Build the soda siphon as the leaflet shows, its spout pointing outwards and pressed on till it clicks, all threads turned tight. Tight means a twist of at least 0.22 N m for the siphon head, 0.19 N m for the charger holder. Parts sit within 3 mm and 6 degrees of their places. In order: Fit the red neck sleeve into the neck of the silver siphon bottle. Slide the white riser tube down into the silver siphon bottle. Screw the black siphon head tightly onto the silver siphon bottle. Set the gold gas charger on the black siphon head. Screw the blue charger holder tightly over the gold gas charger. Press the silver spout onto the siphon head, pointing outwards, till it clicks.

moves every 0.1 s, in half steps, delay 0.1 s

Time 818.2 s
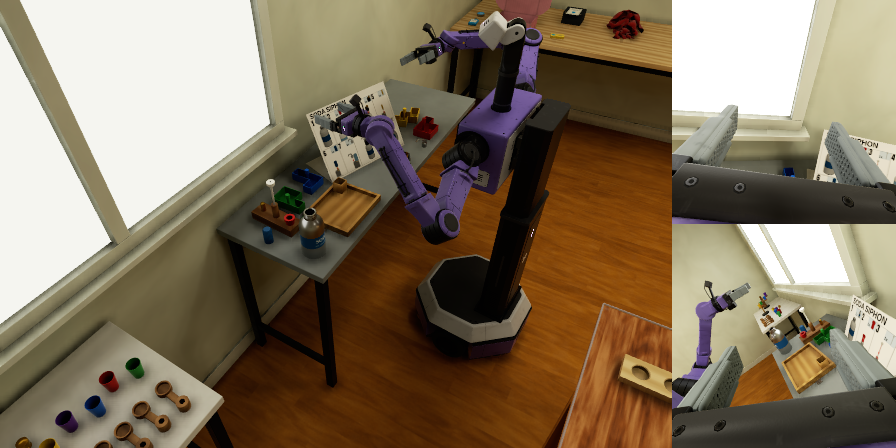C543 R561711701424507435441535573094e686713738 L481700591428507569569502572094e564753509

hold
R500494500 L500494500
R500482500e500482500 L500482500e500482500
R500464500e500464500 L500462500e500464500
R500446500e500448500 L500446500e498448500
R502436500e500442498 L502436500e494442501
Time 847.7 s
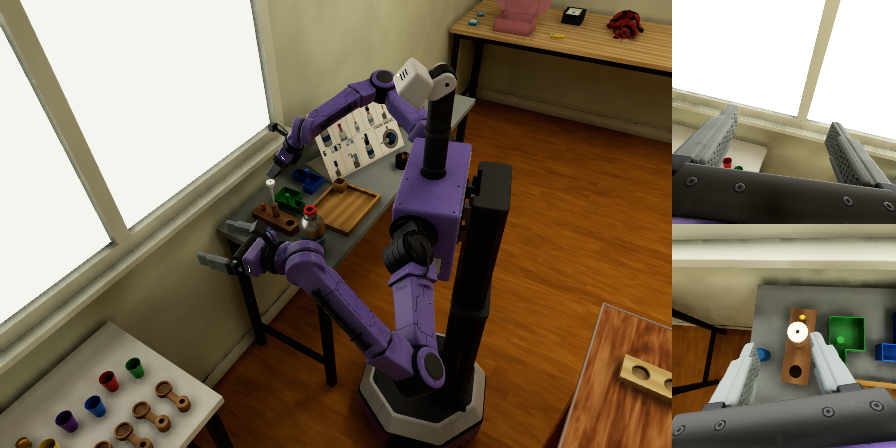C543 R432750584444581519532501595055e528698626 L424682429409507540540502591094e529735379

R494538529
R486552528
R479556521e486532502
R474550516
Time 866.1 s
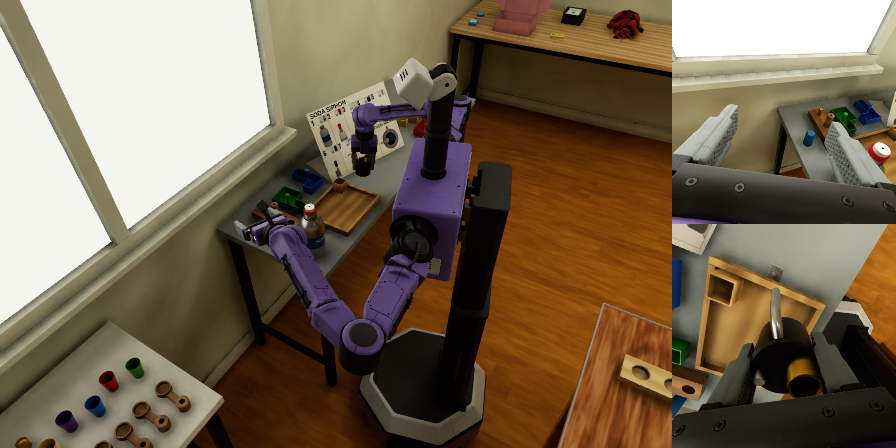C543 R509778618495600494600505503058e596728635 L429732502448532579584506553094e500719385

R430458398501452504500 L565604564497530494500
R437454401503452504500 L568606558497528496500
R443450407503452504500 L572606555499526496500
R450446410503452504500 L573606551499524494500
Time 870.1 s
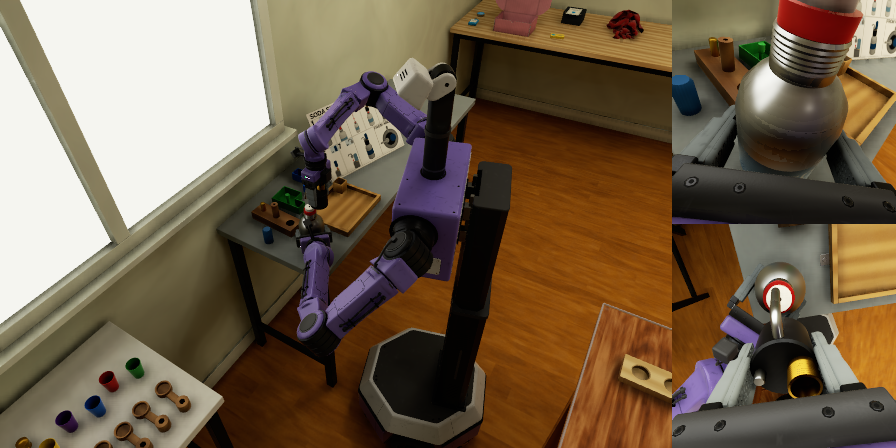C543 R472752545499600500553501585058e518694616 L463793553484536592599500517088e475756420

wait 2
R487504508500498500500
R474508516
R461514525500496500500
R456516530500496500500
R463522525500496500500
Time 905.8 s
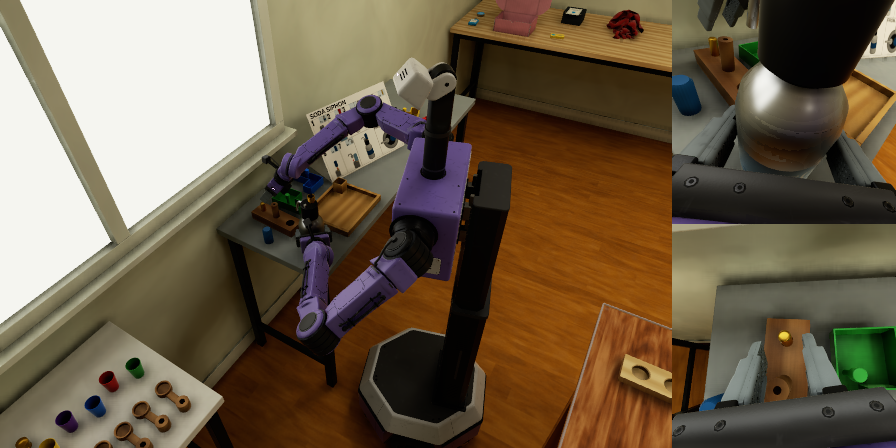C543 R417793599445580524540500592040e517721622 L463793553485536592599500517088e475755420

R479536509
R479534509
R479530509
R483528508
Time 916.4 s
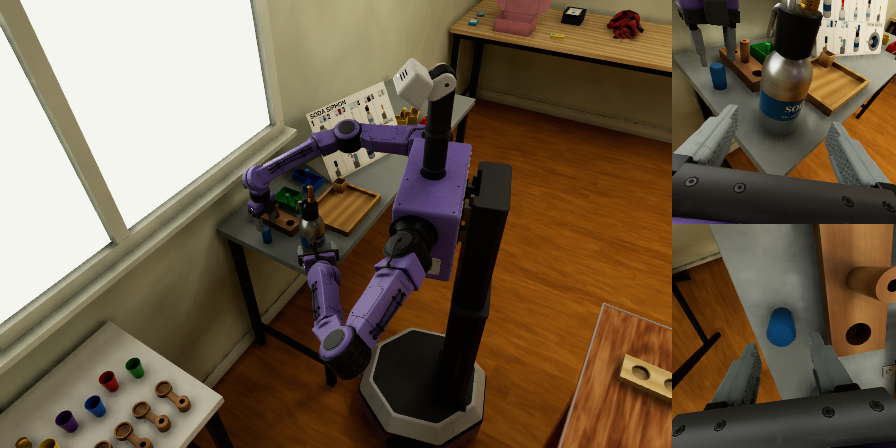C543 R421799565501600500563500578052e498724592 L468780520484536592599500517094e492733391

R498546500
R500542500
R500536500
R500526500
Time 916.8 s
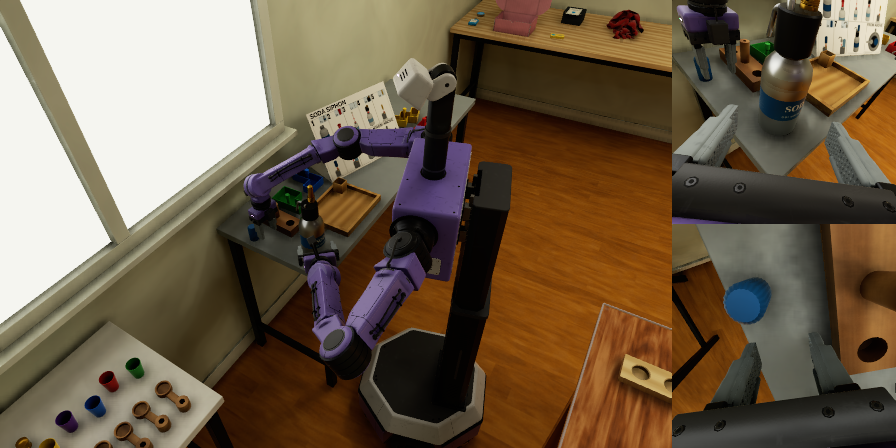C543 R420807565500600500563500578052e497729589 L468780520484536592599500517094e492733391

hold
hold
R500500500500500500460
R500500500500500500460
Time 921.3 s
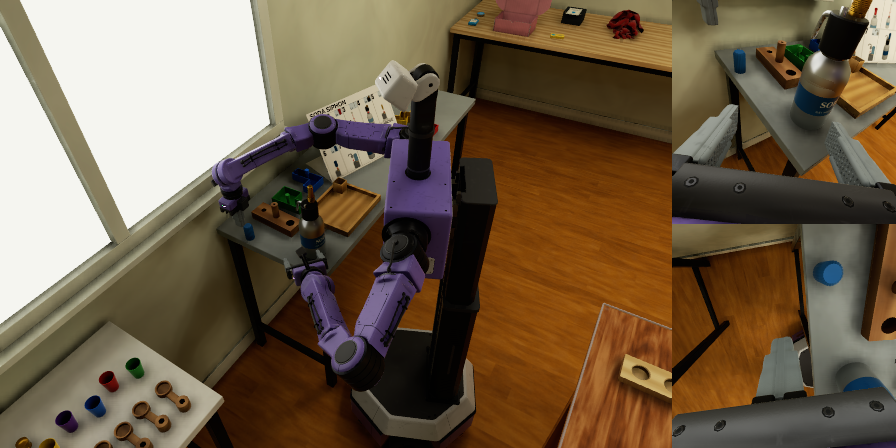C543 R403778547500600500551500586000e477714586 L457780508472536589595500530094e498732384

R500504514500512500540
R500512528500526500540
R498518545500546500540
R497522553500560500500
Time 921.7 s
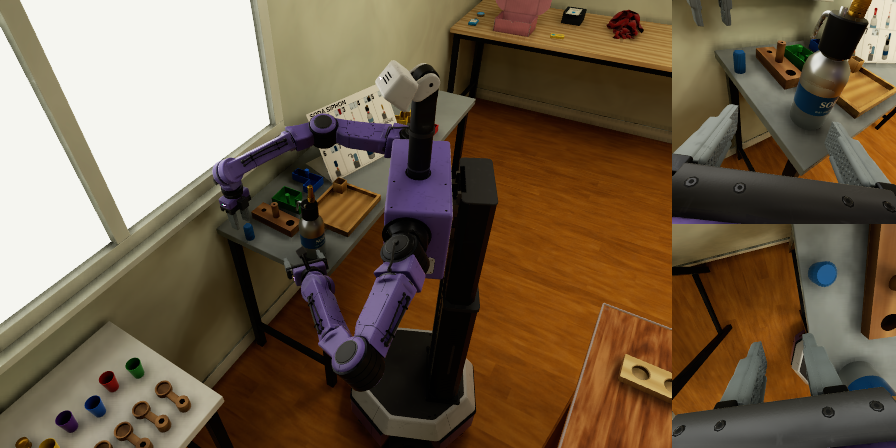C543 R403779549500600500559500581052e478714587 L457780508472536589595500530094e498732384

R497524557500572500500
R497524557500576500500
R497524555500576500500e507506525
R497522553500570500500
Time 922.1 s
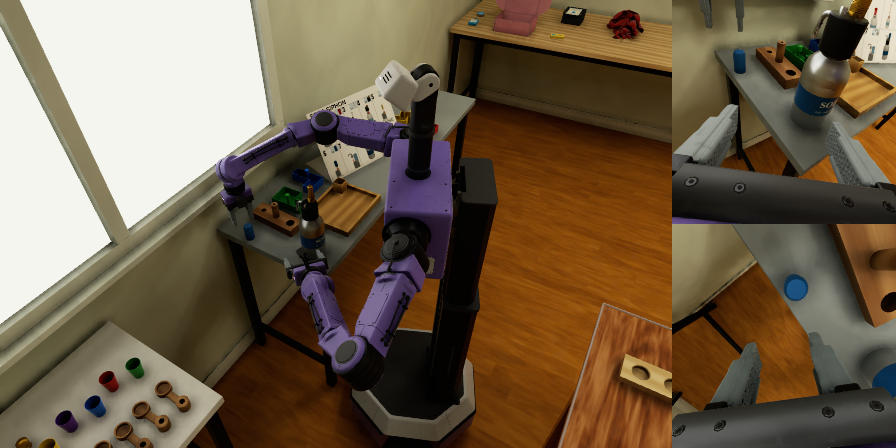C543 R403783559500600500587500549052e479714591 L457780508472536589595500530094e498732384

R498520547500556500500
R499516538500540500500
R499510524500522500500
hold
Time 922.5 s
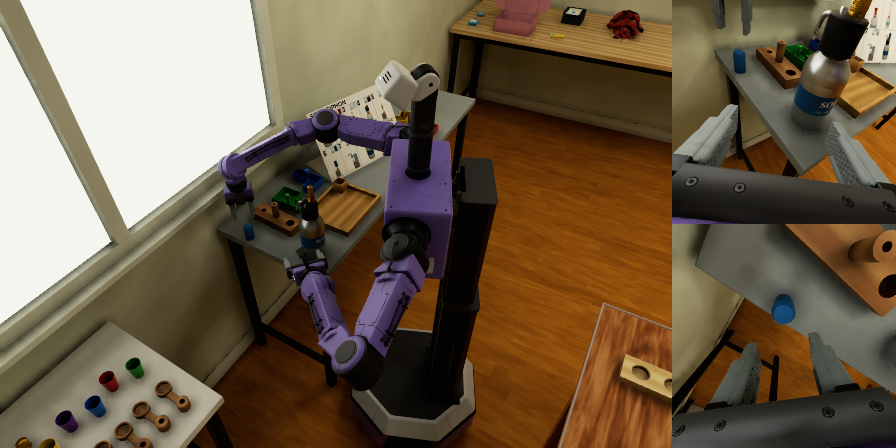C543 R402787567500600499598500519052e480715595 L457780508472536589595500530094e498732384

hold
hold
R501514504
R501532508
R500554514
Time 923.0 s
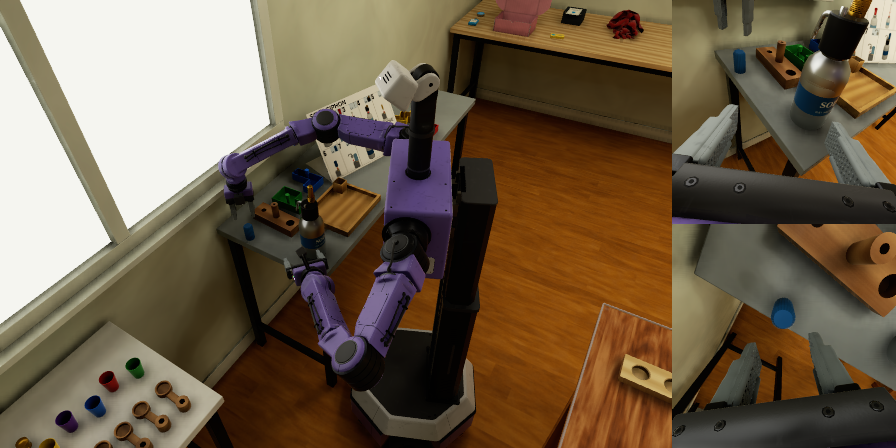C543 R402787568500600500599500517052e480715595 L457780508472536589595500530094e498732384

R498566516
R498566514
R499558510
R501552506
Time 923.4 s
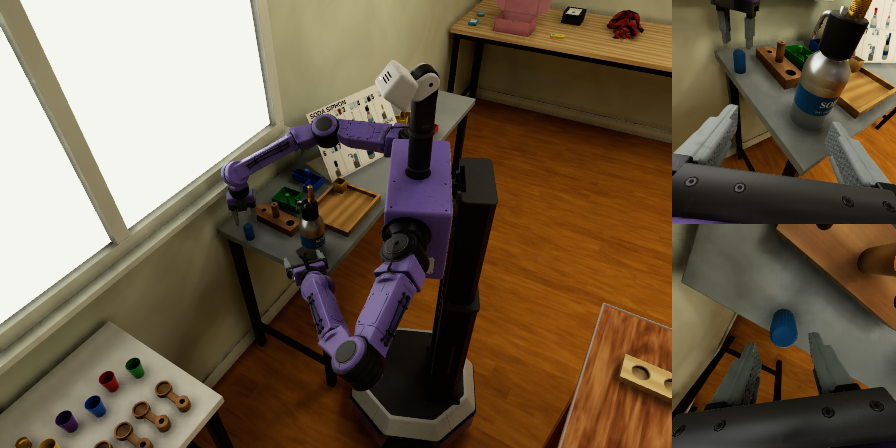C543 R402798570500600500599500517052e479720595 L457780508472536589595500530094e498732384

R501546504
R500544502
R500538500
R500526500
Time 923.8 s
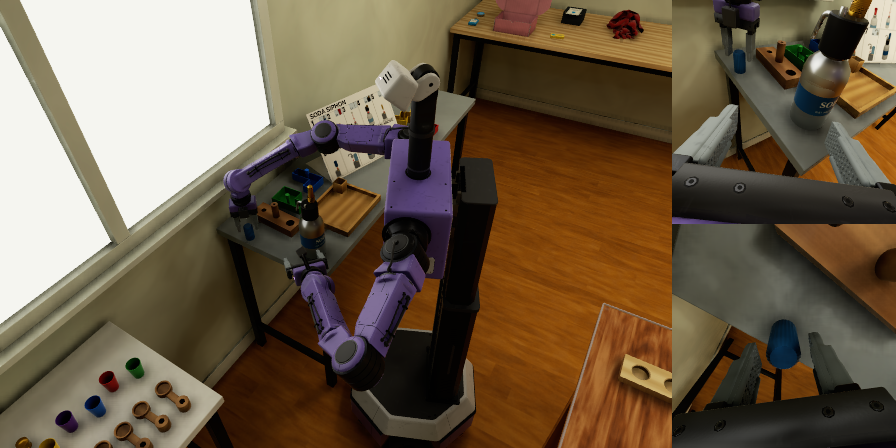C543 R402806571500600499599500517052e479725593 L457780508472536589595500530094e498732384

hold
hold
R500500500500500500460
R500500500500500500460
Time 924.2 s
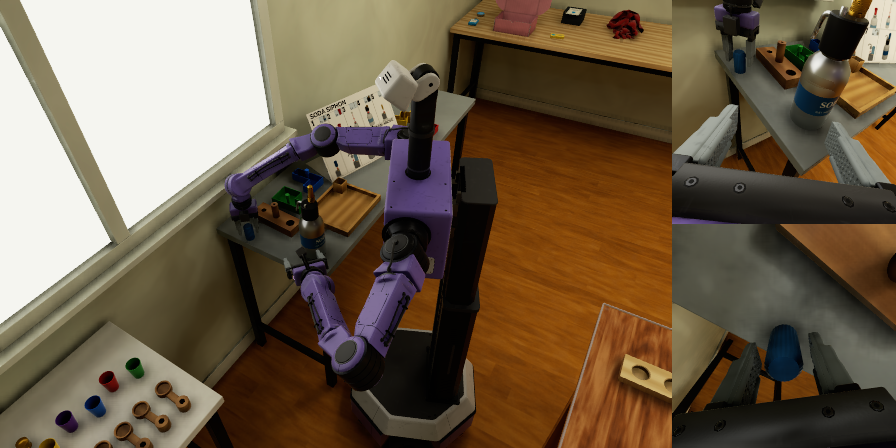C543 R402809571500600500599500517052e479727592 L457780508472536589595500530094e498732384

R500500498500500500462
hold
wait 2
R500478500e503490510
R500456500e506478517
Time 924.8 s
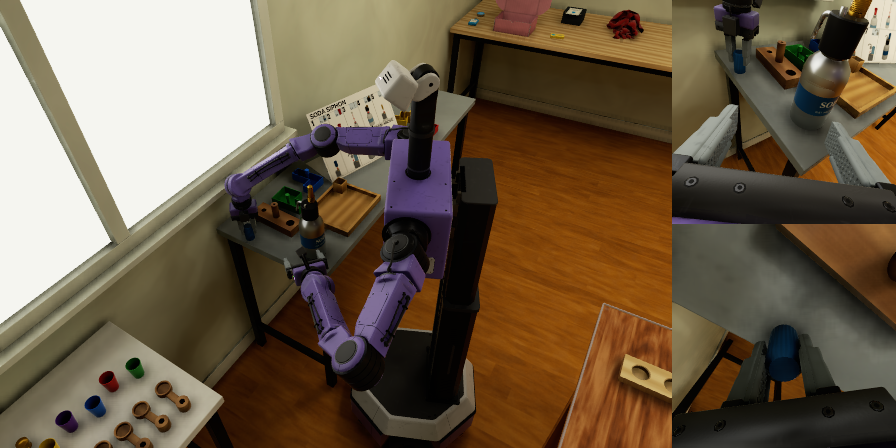C543 R402809571500600500599500517033e479727592 L457780508472536589595500530094e498732384

R500426502e505462524
R502408502500496500500e507450523
R512386500501476496500e509446525
R522374497503452492500 L502500502
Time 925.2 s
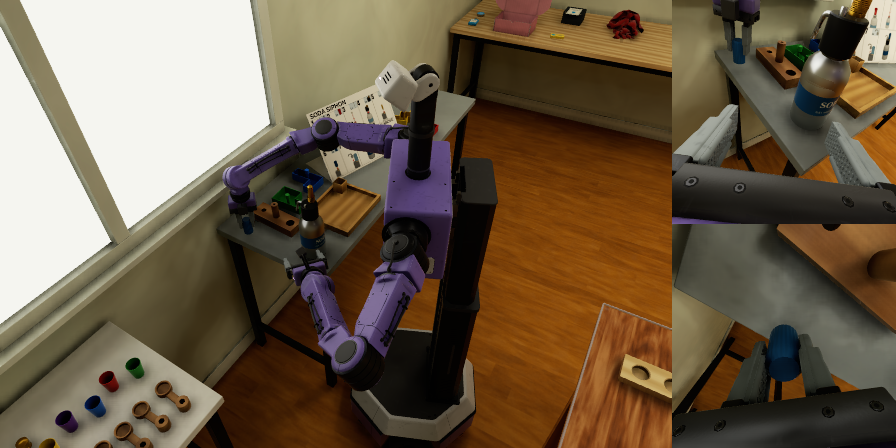C543 R402799571499600500598501518033e480721595 L457780508472536589595500530094e498732384

R540366495503430490500 L506504517502502500500
R555364491500416488500 L511510535504506501500
R571364491498408488500 L520516562506512501500
R582370491496404488500e539444549 L527522581508516503500
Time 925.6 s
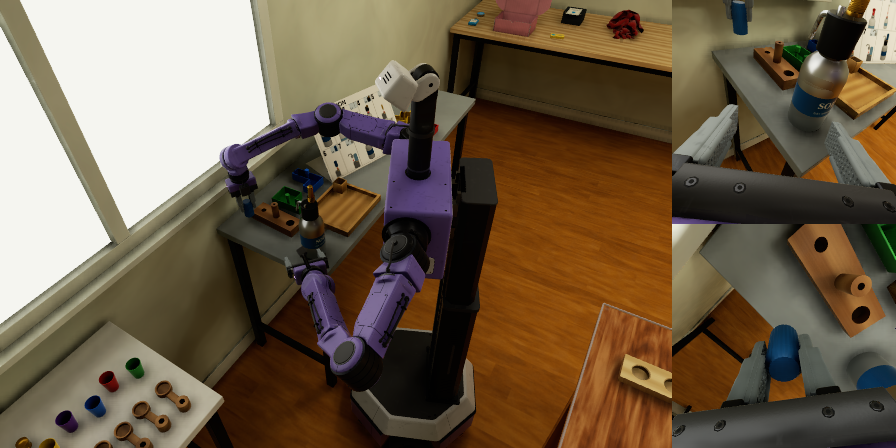C543 R408777570504600502586496550033e483710601 L458781511473535590596500529094e497735385

R589374490495402491500e543452553 L533524595510518503500
R593380490495402491500 L532526593512518502500
R599386487493402493500 L526520575510514503500
R603392486493402495500 L519514554508510501500
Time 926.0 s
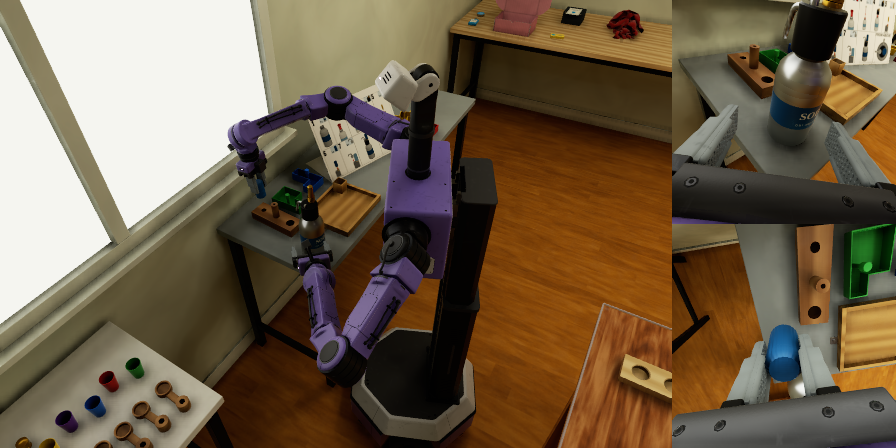C543 R422755569507600503545494589033e490701610 L463785526482529594598500519094e488746394

R609400486492402497500e553472548 L512508531
R613408485492402497500e552480546
R615420483492402499500e552486544
R616434481492402501500e550494542
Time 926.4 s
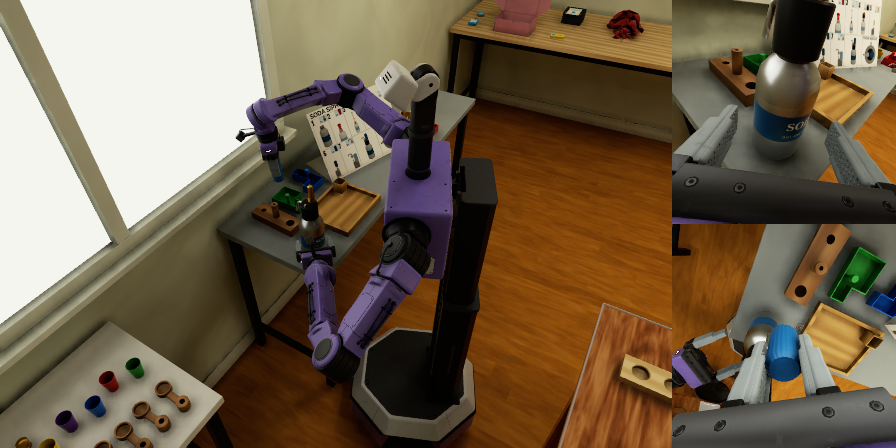C543 R440737566507600503488498599033e500695618 L466787533486526596599500514094e486752400

R616454477493406505500
R612474475493412505500
R594496476495428505500
R570512479497448504500
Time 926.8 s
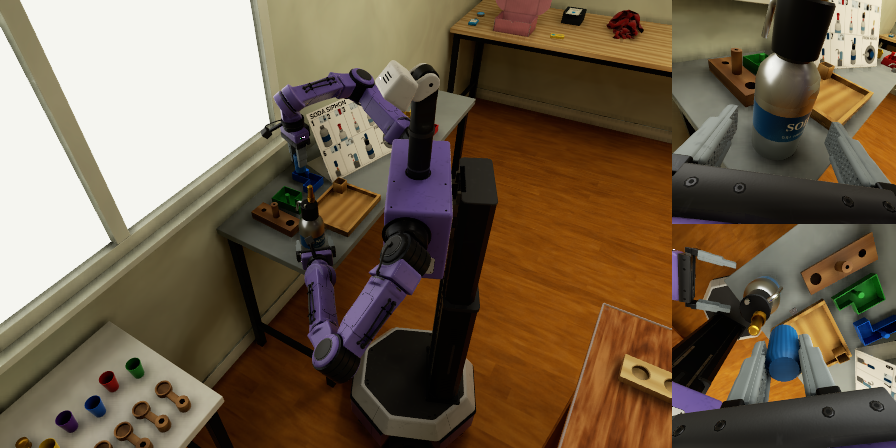C543 R460728562502600501437500578033e508695626 L466787533486526596599500514094e486752400

R538516485498470502500
R517510492
hold
hold
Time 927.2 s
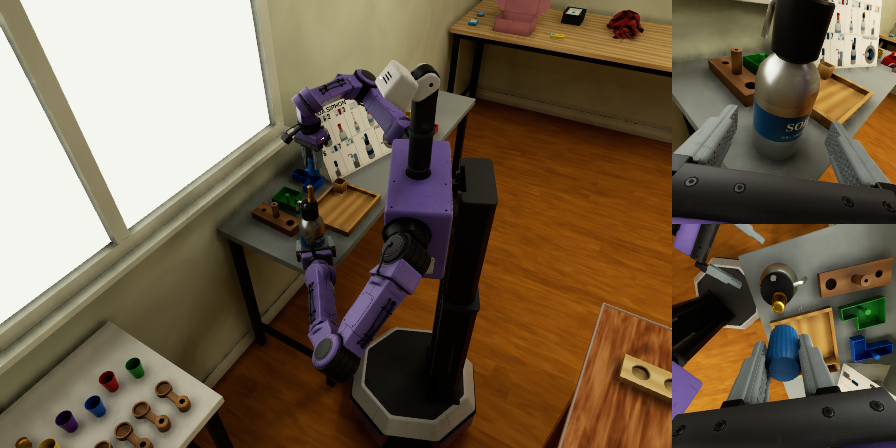C543 R469729560500600500421500561033e511698628 L466787533486526596599500514094e486752400

hold
L498504518
L495510537
L491516556
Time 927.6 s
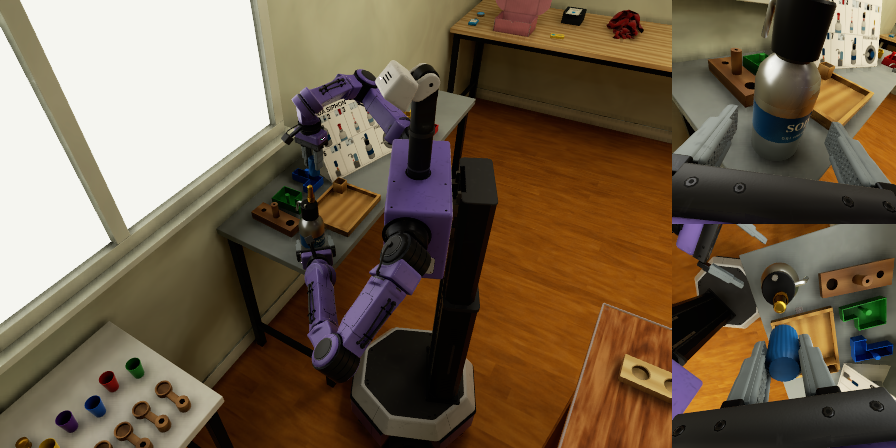C543 R469729559500600500420500561033e511698628 L465787534486526596599500514094e485753400

L491518566
L491518568
L492516564
L493514553
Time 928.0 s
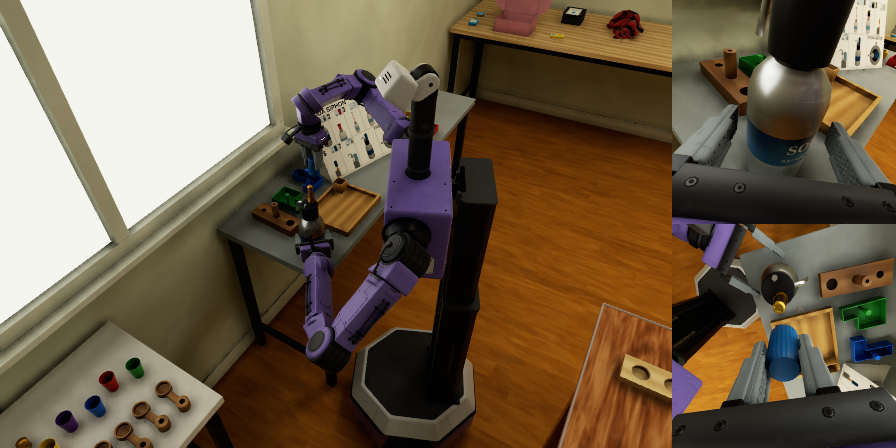C543 R469729560500600500420500561033e511698628 L464791545486526596599500514094e481759410

L494512545
L496508529
hold
hold
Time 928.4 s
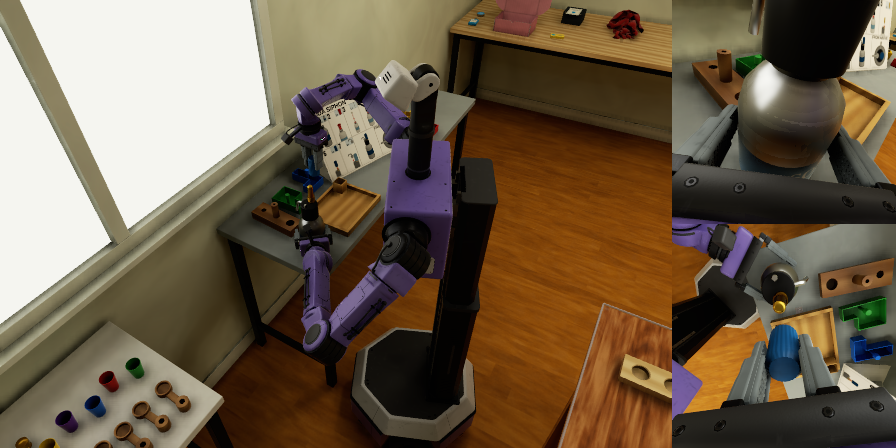C543 R469729560500600500420500561033e511698628 L463792553486526596599500514094e478763418

L502500500500500502487
hold
L500500500
L500500500500500500500
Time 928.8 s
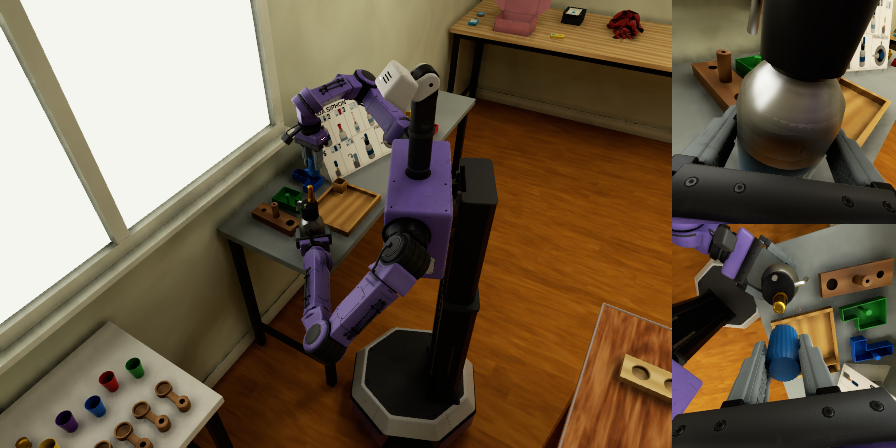C543 R469729560500600500420500561033e511698628 L463792553486526596599500514088e479763418

L500500500500500500492
hold
hold
R490506485
R480516472
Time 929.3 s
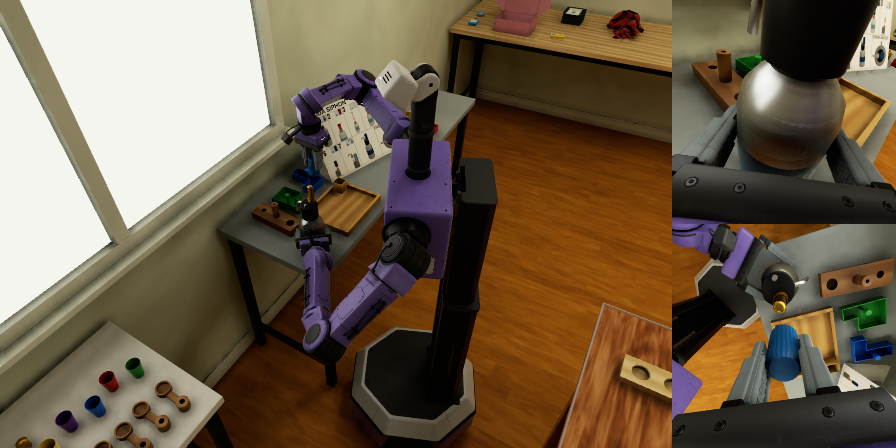C543 R469729560500600500420500561033e511698628 L463792553486526596599500514088e478763418

R475526465
R478534471
R485540482
R493544491e486532502
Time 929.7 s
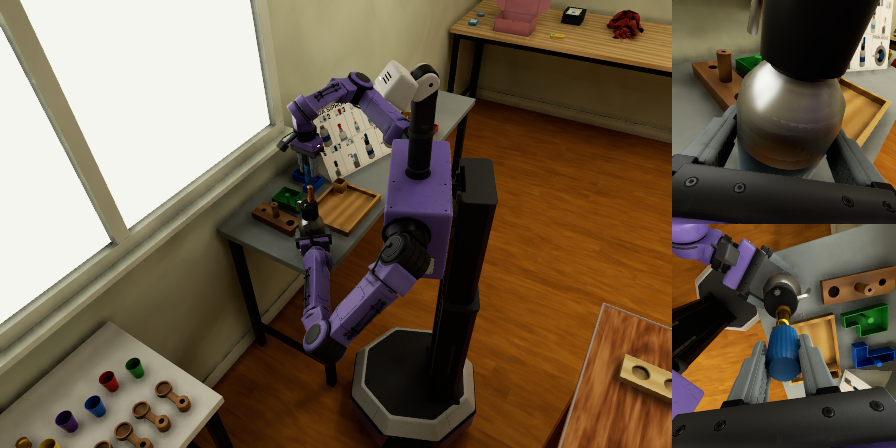C543 R466733555501600501420500561033e506698625 L463792553486526596599500514088e478763418

R498546498
R500548500
R502546500
R502542500
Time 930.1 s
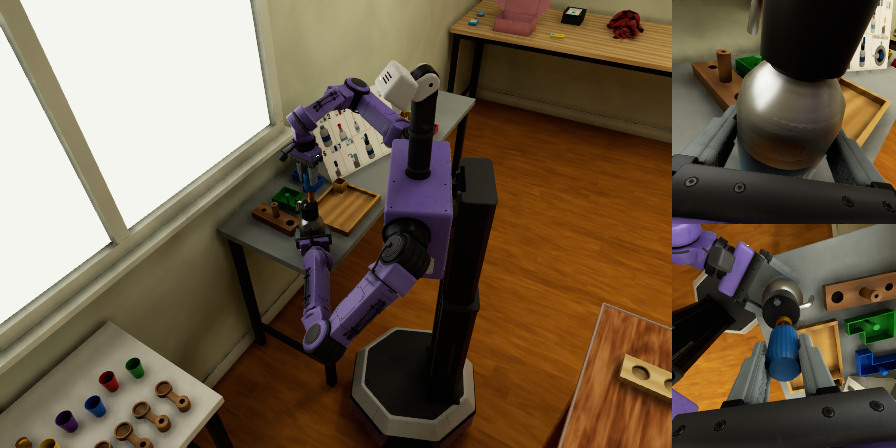C543 R465741554500600500420500561033e504704626 L463792553486526596599500514088e478763418

R502528500
hold
hold
hold
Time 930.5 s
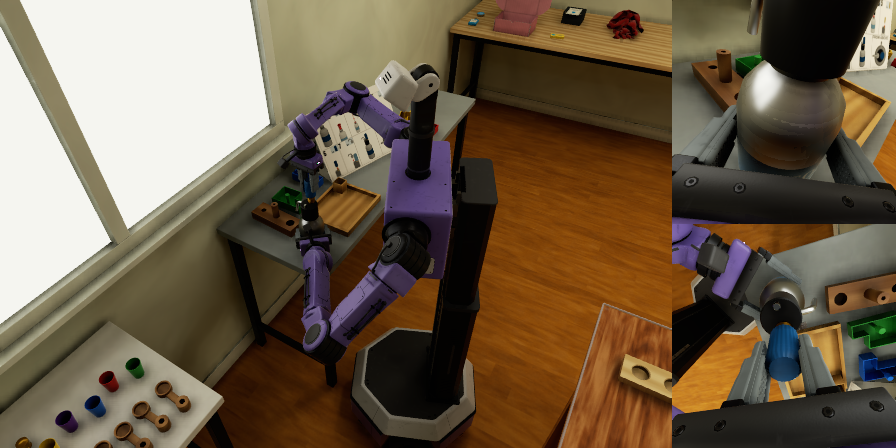C543 R465747554500600500420500560033e504707626 L463792553486526596599500514088e478763418

hold
R500500500
R498502500
R498506500
R500512500
R500516500
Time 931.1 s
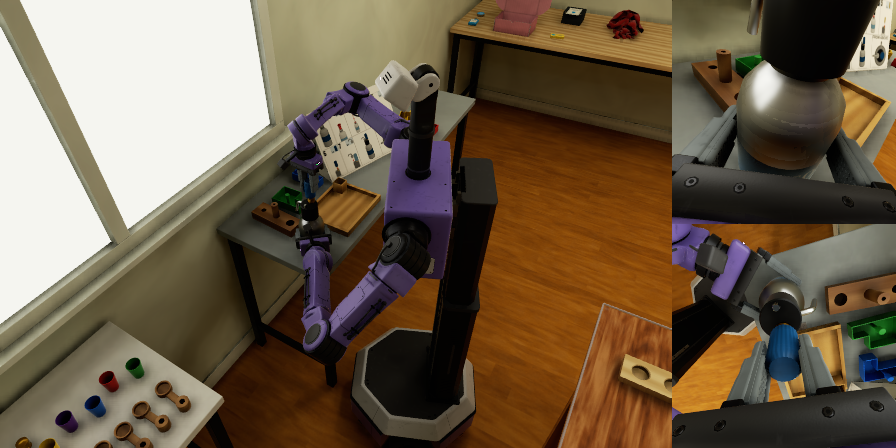C543 R465747554500600500420500561033e504707626 L463792553486526596599500514088e478763418

R500516500
R500516500
hold
hold
R500510502
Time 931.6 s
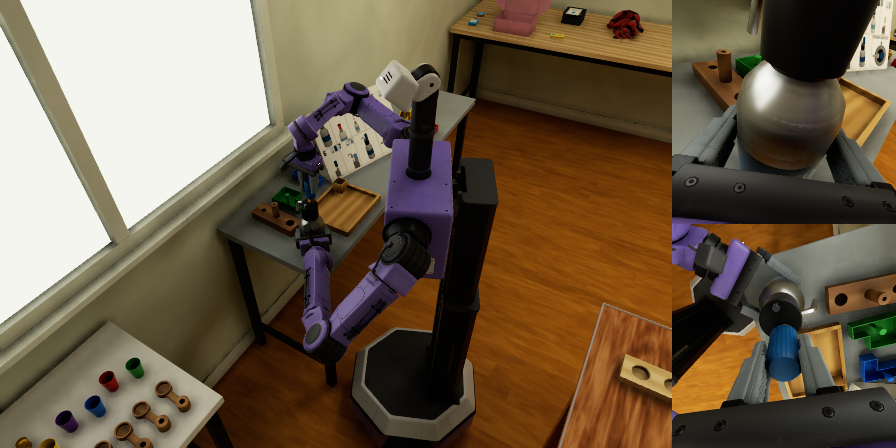C543 R465748554500600501420500561033e503707626 L463792553486526596599500514088e478763418

R500506502
R498504502
hold
R496504501
hold
R496504499
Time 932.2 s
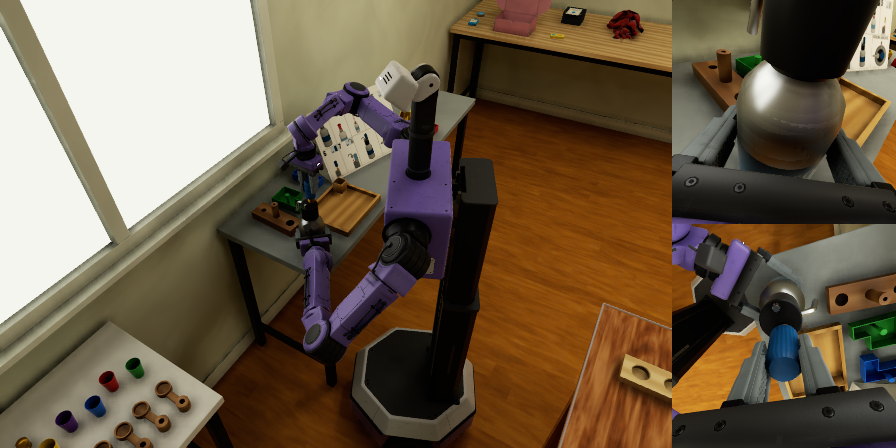C543 R465748554501600500420500561033e504707626 L463792553486526596599500514088e478763418

R497504496
R499504496
R501504496
R504504497
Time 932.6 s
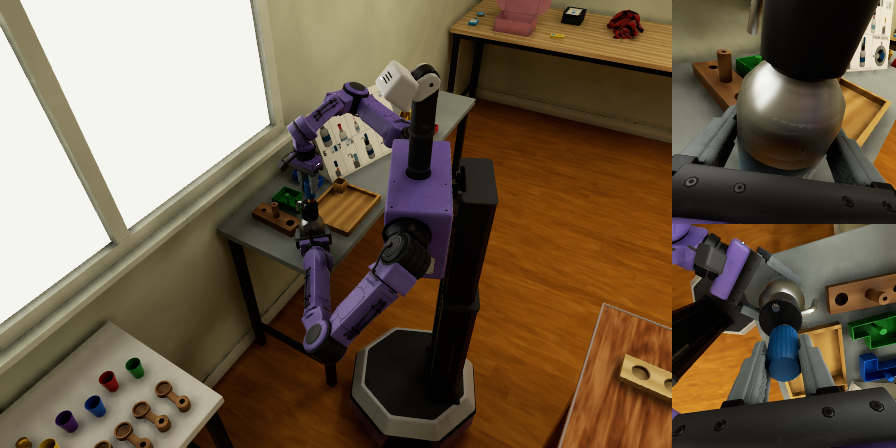C543 R464748553501600501420500561033e503707626 L463792553486526596599500515088e479763418

R506504499
R506504501
R504504503
R501504506
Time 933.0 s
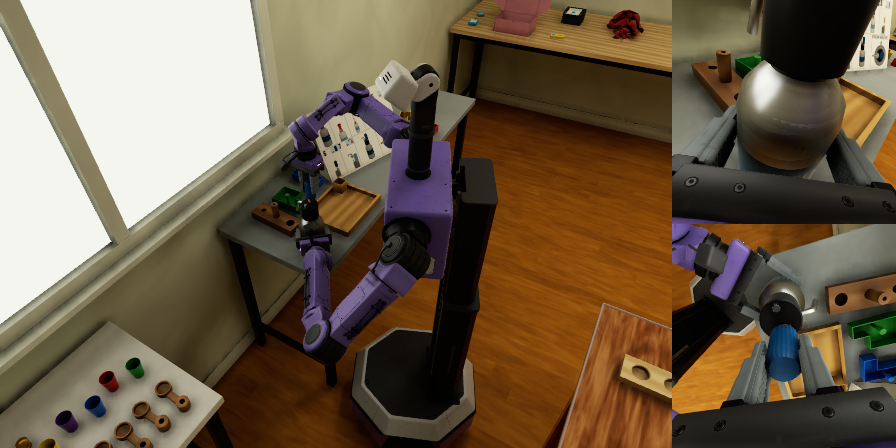C543 R465748553500600501420500560033e504707626 L463792553486526596599500514088e479763418

R499500506
R497500504
R496500503
R494500501
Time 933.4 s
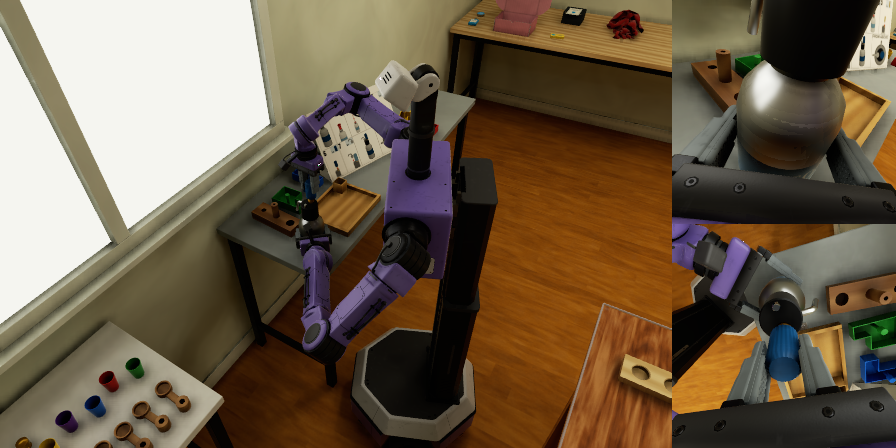C543 R465749554500600500420500560033e504708627 L463792553486526596599500514088e478763418

R494500499
R494500499
R496500497
R500500498
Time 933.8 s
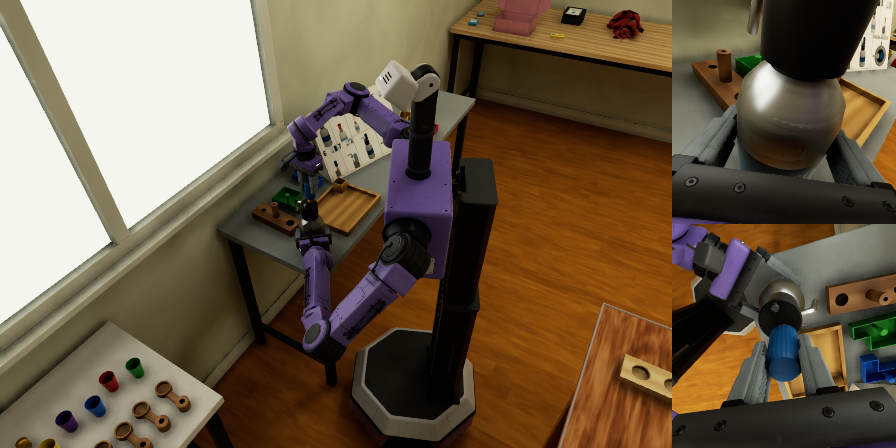C543 R464748554501600500420501560033e504707627 L463792553486526596599499514088e478763418

R502500498
R502500500
hold
hold
